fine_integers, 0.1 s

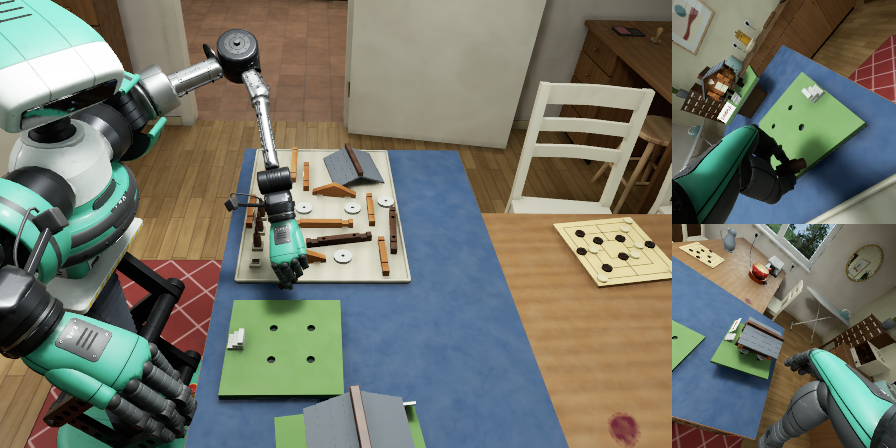R 378 -461 400, 0 0 -100, 100 0 0, 96, tips 15 -12 123, 21 106 124, 4 106 125, -13 107 122, -28 104 102. L 438 42 76, 22 3 -97, -17 99 -1, 5, tips 16 -33 124, 16 -61 125, 6 -45 63, -10 -42 56, -22 -41 51. Base. Camera 621 -741 915, -8 76 -64, 99 13 3
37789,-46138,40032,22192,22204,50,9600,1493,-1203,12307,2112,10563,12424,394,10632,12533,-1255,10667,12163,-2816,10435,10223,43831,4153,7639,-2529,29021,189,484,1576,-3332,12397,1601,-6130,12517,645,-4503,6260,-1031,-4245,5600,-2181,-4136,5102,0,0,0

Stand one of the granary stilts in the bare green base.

37797,-46133,40050,22190,22202,57,9600,1492,-1200,12307,2113,10562,12425,393,10631,12533,-1256,10666,12164,-2816,10434,10224,44811,2814,7634,-2878,27526,421,0,1646,-4678,11990,1768,-4895,12089,641,-4506,6252,-1054,-4276,5583,-2140,-4133,5095,10,-17,-1
